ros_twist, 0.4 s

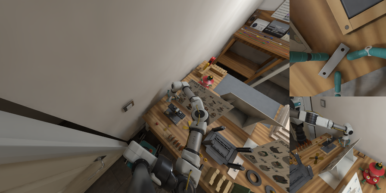R 664 62 -12, 0 0 -100, -31 95 0, 43, tips 0 -28 168, 24 14 167, -24 14 167. Base. Camera 87 32 1023, 39 26 -88, 54 -84 0

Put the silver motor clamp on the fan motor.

twist: {linear: {x: -0.019, y: -0.007, z: 0.002}, angular: {x: 0.00, y: 0.00, z: -0.03}}
gripper: {position: 0.043}
thumb: {thumb_x: 0.000, thumb_y: 0.000, thumb_z: 0.000}
index: {index_x: 0.000, index_y: 0.000, index_z: 0.000}
middle: {middle_x: 0.000, middle_y: 0.000, middle_z: 0.000}
cmd_vel: {linear: {x: 0.000, y: 0.000}, angular: {z: 0.000}}
